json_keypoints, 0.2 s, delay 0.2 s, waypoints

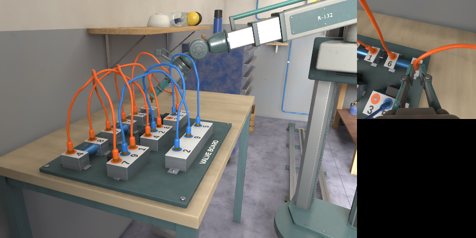R 454 -607 102, 38 -58 -72, -83 -55 0, 12. Base. Camera 1192 42 355, -76 -55 -34, -59 81 0
{"arm": {"points": [407.9, -537.6, 188.0, 467.0, -598.6, 101.8, 440.3, -616.3, 101.9]}, "base": [0.0, 0.0, 0.000]}

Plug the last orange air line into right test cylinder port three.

{"arm": {"points": [418.8, -553.9, 181.7, 474.4, -618.8, 96.8, 457.7, -629.9, 96.9]}, "base": [-0.4, -0.1, 0.000]}
